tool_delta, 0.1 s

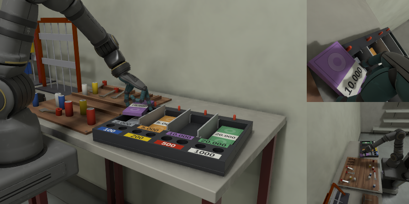R -60 281 886, -8 100 2, 96 9 -28, 36, tips 18 9 104, 18 89 104, 4 27 67. Base. Camera 324, 0 29 96, 100 1 0

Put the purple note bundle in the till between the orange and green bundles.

R500500500500500500499t500500500i500499500m500501498 B500500500
